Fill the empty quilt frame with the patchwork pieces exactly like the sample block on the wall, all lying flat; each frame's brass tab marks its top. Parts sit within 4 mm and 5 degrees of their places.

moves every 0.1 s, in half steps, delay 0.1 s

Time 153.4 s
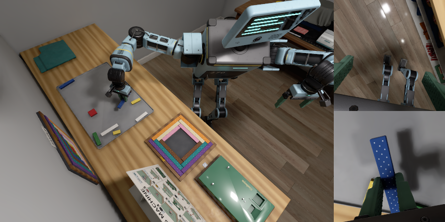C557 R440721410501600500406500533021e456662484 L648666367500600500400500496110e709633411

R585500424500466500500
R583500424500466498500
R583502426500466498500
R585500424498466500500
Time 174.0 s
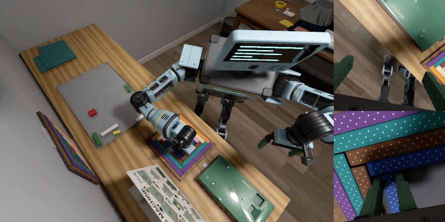C557 R527733334500600500432500573021e470689384 L613666312500600500403500524110e683633337

R500500500500500500510
R500500500500500500507
hold
hold
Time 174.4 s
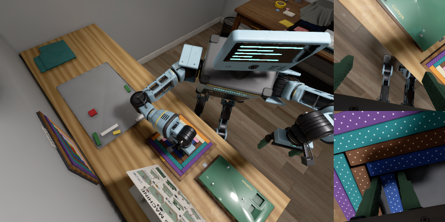C557 R527733334500600500432500573028e470689384 L613666312500600500403500524110e683633337

R504498506498500498500
R528492526487500489500
R549486545479498481500
R544488529479498481500
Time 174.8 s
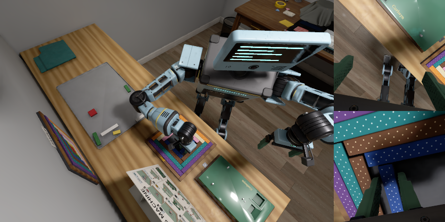C557 R532731339507599492432511572028e468690388 L613666312500600500403500524110e683633337

R528494498485500485500
R517500485491500491500
R511502487498500496500
hold
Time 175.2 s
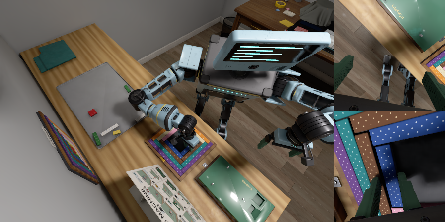C557 R537731338514598484433521571028e467692390 L613666312500600500403500524110e683633337

hold
R500500500
hold
R498498500502500502500
R493488509509500507500
R483478515515500515500
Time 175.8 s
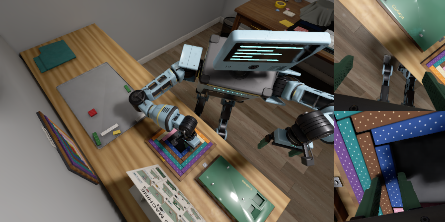C557 R537731338514598485433520571028e468692389 L613666312500600500403500524110e683633337

R469474516517500517500
R455474515517500515500e494468498
R435480516513500509500
R415484518506502506500
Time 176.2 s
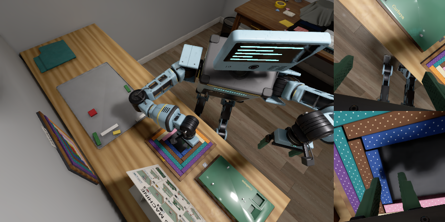C557 R529725341502600497431503572028e466685388 L613666312500600500403500524110e683633337

R401492521
R395494521
R395498521
R393498521500502502500
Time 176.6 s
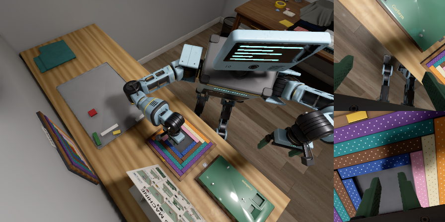C557 R508723346501600499432501573028e457683405 L613666312500600500403500524110e683633337

R391500521e471480576
R391500519e477480572
R393500519500502500500e483484567
R393500521
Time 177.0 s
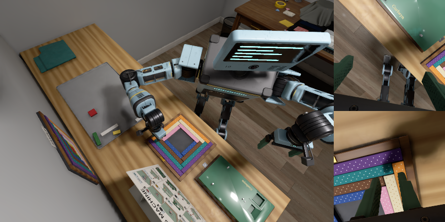C557 R488723350501600499432501574028e452680417 L613666312500600500403500524110e683633337

R393500523500502500500
R393502521500502502500
R393500521500502502500
R393500521
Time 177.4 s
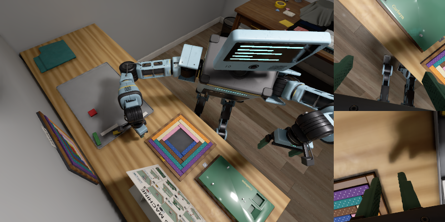C557 R465723355501600500434501575028e450678430 L613666312500600500403500524110e683633337

R393502521500502500500
R395506521
R393510521500502502500
R395512521500502502500
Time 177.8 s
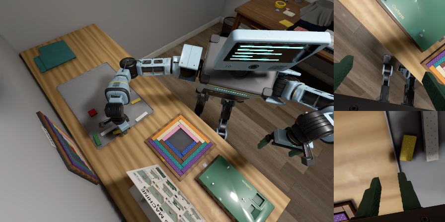C557 R439724360502600500435501576028e450676436 L613666312500600500403500524110e683633337

R413514518500502502500
R431516515
R457516509
R476512504
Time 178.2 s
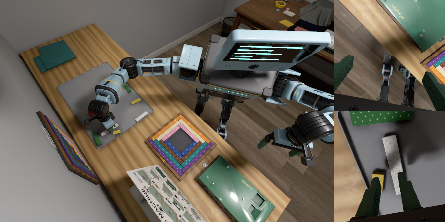C557 R423726364501600500435501576028e450677435 L613666312500600500403500524110e683633337

R490506501
hold
hold
R500510500
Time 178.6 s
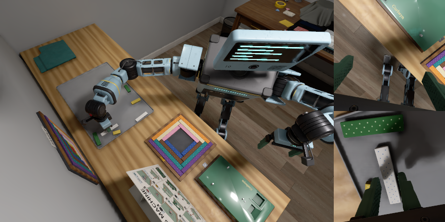C557 R420728364501600500435501576028e450677435 L613666312500600500403500524110e683633337

R500522498e500496502
R500526498
R500520498
R502512500
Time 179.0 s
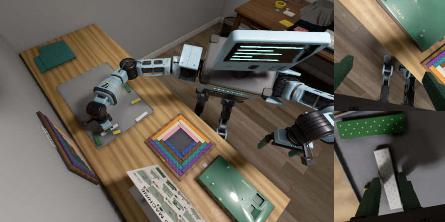C557 R420731364501600500435501576028e450677434 L613666312500600500403500524110e683633337

hold
hold
hold
R500500500500500500487
hold
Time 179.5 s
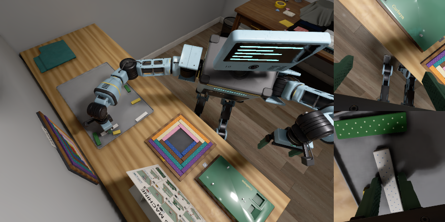C557 R420733364501600500435501576028e450677434 L613666312500600500403500524110e683633337

hold
hold
R500492500500500500492
R500476500
R508462499500496500500
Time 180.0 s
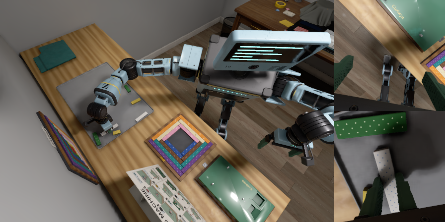C557 R420732364501600500435501576021e450677435 L613666312500600500403500524110e683633337

R524458498500490500500
R546464495500482500500
R564472494500474500500
R580480493500466500500
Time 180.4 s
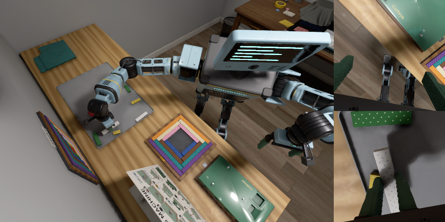C557 R425725364500600500430500571021e450676436 L613666312500600500403500524110e683633337

R588488494500462500500
R594494494500460500500
R594498492500462498500
R596500491500460498500
